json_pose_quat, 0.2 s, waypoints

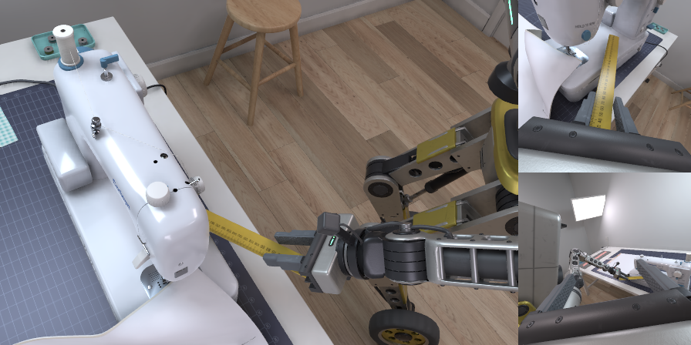R 271 -70 546, 3 100 -7, 100 -3 1, 110. L 402 448 116, 79 -15 -60, -20 -98 -3, 33. Camera 411 824 787, 6 -60 -79, -97 -23 10
{"right": {"position": [0.271, -0.070, 0.546], "rotation": [0.473, -0.522, -0.512, -0.491], "gripper": 0.110}, "left": {"position": [0.402, 0.448, 0.116], "rotation": [0.035, 0.888, -0.098, 0.447], "gripper": 0.033}}

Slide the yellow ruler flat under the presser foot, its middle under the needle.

{"left": {"position": [0.399, 0.448, 0.111], "rotation": [0.007, 0.893, -0.029, 0.448], "gripper": 0.024}}
